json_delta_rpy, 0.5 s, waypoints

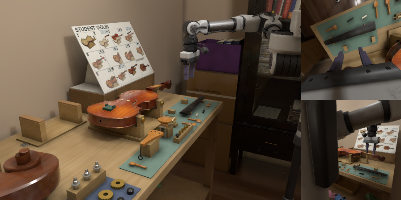R 631 -164 146, -1 0 -100, 23 97 0, 46. Base. Camera 342 1081 464, 34 -88 -33, -93 -36 0

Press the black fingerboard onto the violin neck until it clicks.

{"arm": {"position": {"x": -15.4, "y": -26.0, "z": -40.9}, "rotation": {"roll": 0.0, "pitch": 0.0, "yaw": -33.7}}, "base": {"forward": 0.0, "left": 0.1, "turn_left": 0.0}}
